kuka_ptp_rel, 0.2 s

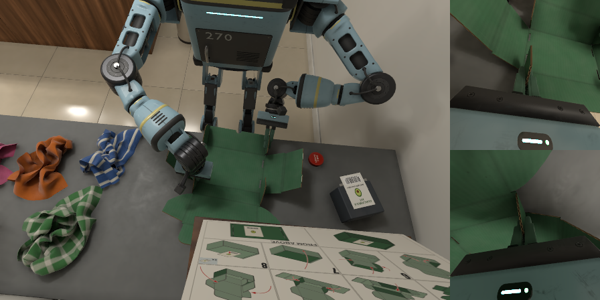R joints 100 14 -94 68 -94 83 -121, 557 -77 52, -5 -1 -100, -9 -100 1, 2. L joints 88 45 -119 138 -7 -88 107, 397 166 42, 81 -7 -59, -9 -100 -1, 3. Torso joints 467. Base. Camera 858 29 896, -44 -2 -90, -10 99 3

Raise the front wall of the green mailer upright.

R: GRIP(0.0)
L: PTP_REL {A1 0.04, A2 0.04, A3 0.02, A4 -0.02, A5 0.04, A6 0.07, A7 -0.02}
L: GRIP(0.0)
